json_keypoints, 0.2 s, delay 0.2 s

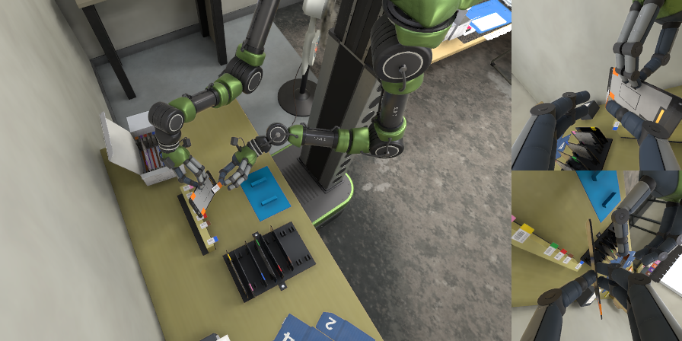R 576 66 1006, -20 70 -68, -68 40 62, 0, tips 0 -8 145, 12 6 146, -12 6 147. L 506 113 1012, 90 43 8, 38 -68 -63, 23, tips 0 22 145, 12 -18 147, -12 -18 147. Base. Camera 673 537 1963, -25 -38 -89, -84 55 0
{"right": {"points": [600.5, -17.8, 1088.1, 582.7, 62.4, 1000.1, 569.1, 70.4, 1012.4], "thumb": [0.0, -7.7, 144.6], "index": [11.5, 5.9, 146.1], "middle": [-11.5, 6.0, 146.6]}, "left": {"points": [398.0, 61.2, 1002.7, 514.0, 98.3, 998.9, 497.8, 127.3, 1025.6], "thumb": [0.0, 21.6, 145.2], "index": [11.5, -18.1, 146.5], "middle": [-11.5, -18.2, 146.6]}, "base": [0.0, 0.0, 0.000]}

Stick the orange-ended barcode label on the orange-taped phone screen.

{"right": {"points": [586.2, -1.5, 1104.5, 565.9, 79.8, 1018.0, 550.2, 85.2, 1029.2], "thumb": [0.0, 10.6, 135.2], "index": [11.5, -10.3, 137.9], "middle": [-11.5, -11.3, 138.1]}, "left": {"points": [398.5, 64.6, 1004.4, 515.7, 97.2, 997.3, 501.5, 126.8, 1023.8], "thumb": [0.0, 20.8, 145.2], "index": [11.5, -18.2, 146.5], "middle": [-11.5, -18.4, 146.6]}, "base": [0.0, -0.2, 0.000]}
